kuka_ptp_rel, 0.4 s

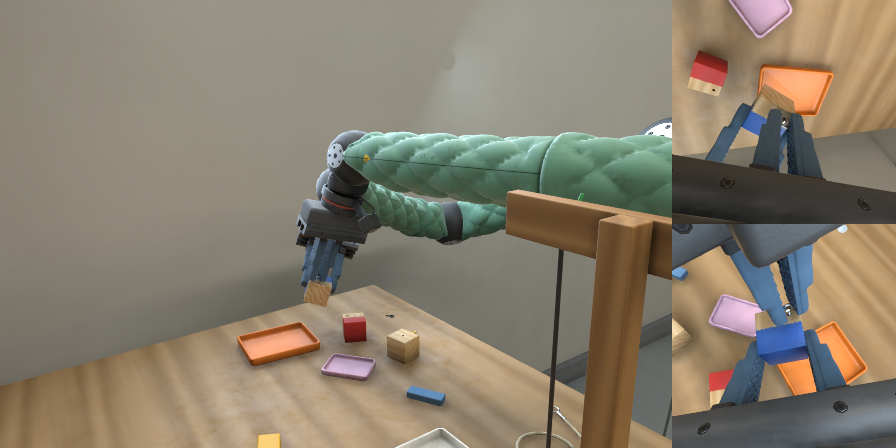R joints 41 58 -27 105 86 -67 -46, 825 -385 120, 49 56 -67, 87 -36 33, 39. L joints 98 -4 -93 70 85 -73 162, 838 -357 150, 27 -21 -94, 96 -5 29, 8. Torso joints 535. Camera 1170 443 467, -41 -88 -26, -90 43 -5

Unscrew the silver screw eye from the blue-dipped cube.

R: GRIP(29.2)
L: PTP_REL {A1 0.04, A2 -0.15, A3 -0.04, A4 -0.21, A5 0.13, A6 -0.28, A7 -0.13}
L: GRIP(23.2)
